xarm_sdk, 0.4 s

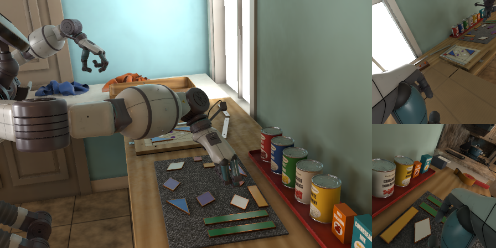R 796 -548 69, 17 1 -99, 9 -100 1, 19, tips 24 31 133, 25 86 135, 9 54 93. L 480 441 222, -7 -16 -98, -91 41 0, 19, tips 25 -31 133, 25 -86 135, 9 -54 93. Camera 448 -1509 641, 22 91 -35, 97 -26 -6
right.set_servo_cartesian([795.9, -547.6, 68.5, 179.7, -9.8, 5.5])
right.set_gripper_position(137)
right.move_thumb(24.3, 30.5, 133.2)
right.move_index(25.2, 86.0, 135.2)
right.move_middle(8.8, 54.2, 92.9)
left.set_servo_cartesian([479.6, 441.0, 221.8, -179.8, -10.1, -114.4])
left.set_gripper_position(133)
left.move_thumb(24.6, -31.1, 133.1)
left.move_index(25.2, -85.9, 135.1)
left.move_middle(8.8, -54.4, 92.8)

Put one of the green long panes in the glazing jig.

right.set_servo_cartesian([786.1, -636.0, 24.4, 179.7, -9.9, -5.9])
right.move_thumb(24.4, 30.2, 133.1)
right.move_index(25.1, 86.0, 135.2)
right.move_middle(8.8, 54.2, 93.0)
left.set_servo_cartesian([479.9, 441.0, 221.9, -179.9, -10.0, -114.4])
left.move_middle(8.2, -54.0, 92.1)
